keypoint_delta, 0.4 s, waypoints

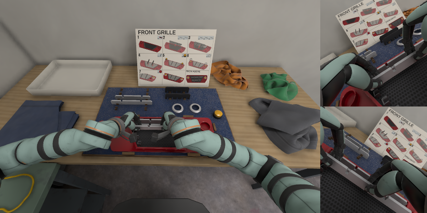R 13 465 269, -27 96 10, 1 -10 99, 2, tips 13 31 105, 18 45 105, 4 45 105. L -89 466 270, 35 93 9, -2 11 -99, 4, tips 13 -30 105, 18 -47 105, 4 -46 106. Base. Head 0 41. Camera 541, 0 78 63, 100 0 0

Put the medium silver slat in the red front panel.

R500506500500500504500500496t501509497i499495497m500498499 L500506500500500504500500496t501493498i499504499m500503499 B500500499
